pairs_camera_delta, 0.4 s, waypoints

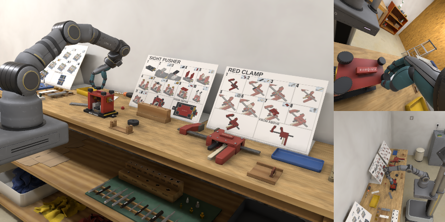R -329 -118 1381, -6 96 28, -99 -2 -17, 17, tips 12 25 104, 20 55 105, 5 55 105. Base. Camera 422, 7 -96 -28

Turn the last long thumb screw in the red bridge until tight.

position x=-1 y=-1 z=-1 rotation rx=-3.4 ry=+50.9 rz=+15.3 grip=-15 thumb thumb_x=+2 thumb_y=+17 thumb_z=-6 index index_x=-1 index_y=-8 index_z=-2 middle middle_x=+0 middle_y=-9 middle_z=-4 | base forward=+0 left=+0 turn_left=+0.0
